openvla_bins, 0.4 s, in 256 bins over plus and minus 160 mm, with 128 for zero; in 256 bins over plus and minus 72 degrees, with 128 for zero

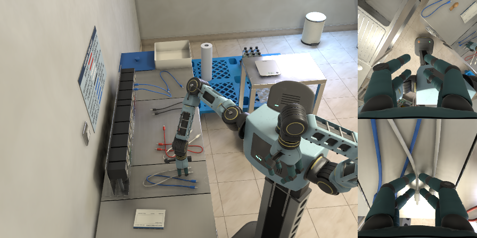R 20 298 1826, 6 74 67, -12 -66 74, 5, tips 19 -11 131, 19 10 131, -19 12 132, -19 -13 132. L 318 167 1026, 6 74 67, -67 -47 58, 26, tips 19 21 131, 19 -21 131, -19 -21 131, -19 21 131. Base. Camera 2325, -6 -74 -67

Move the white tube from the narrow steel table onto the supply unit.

128 128 128 128 128 128 0 128 132 128 128 125 128 128 128 128 128 128 128 128 128 128 128 128 128 58 128 128 128 128 128 128 128 128 128 128 128 128 128 128 128
